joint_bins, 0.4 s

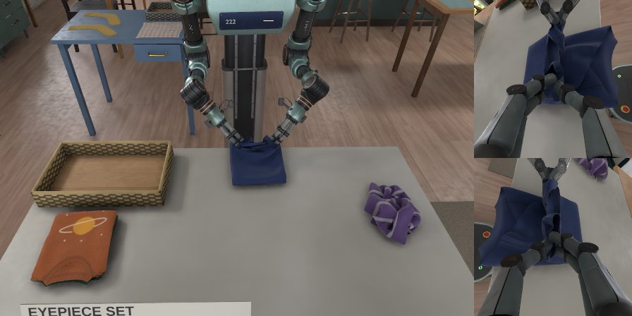R joints -21 -6 120 37 -78 -15, 383 -67 102, 35 65 -68, 88 1 47, 0, tips 0 -8 146, 12 2 147, -12 6 147. L joints -21 -5 120 38 -77 -14, 383 72 102, 36 -64 -68, -88 0 -47, 0, tips 0 8 146, 12 -3 147, -12 -7 148. Torso joints 802. Base. Camera 1358 -145 872, -75 6 -66, 8 100 0

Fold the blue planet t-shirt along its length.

100 126 125 140 168 89 0 128 128 128 128 128 128 128 128 128 100 124 126 138 168 88 0 128 128 128 128 128 128 128 128 128 128 128 128 128
